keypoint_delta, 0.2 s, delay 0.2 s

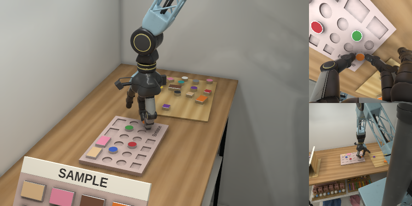R -11 656 1161, 0 100 0, -30 0 95, 25, tips 0 -26 176, 30 109 168, 0 22 179, -30 113 167. Camera 694, 1 46 89, 100 -3 0

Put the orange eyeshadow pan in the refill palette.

R500501500503499489496499512t500493500i500500500m500506500r500500500
